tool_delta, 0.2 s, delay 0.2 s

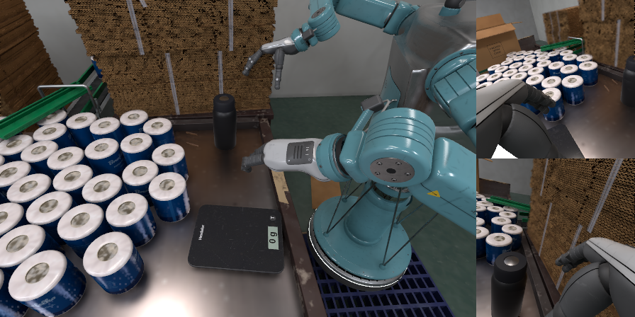R 77 335 730, -35 88 -31, -80 -11 60, 96, tips 15 -12 123, 21 106 124, 4 106 125. L 84 333 335, 3 87 50, 99 5 -13, 96, tips 15 12 123, 21 -106 124, 4 -106 125. Camera 565, 1 68 73, 100 -1 0

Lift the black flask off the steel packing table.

R491510535488528520500 L505466532506532491500
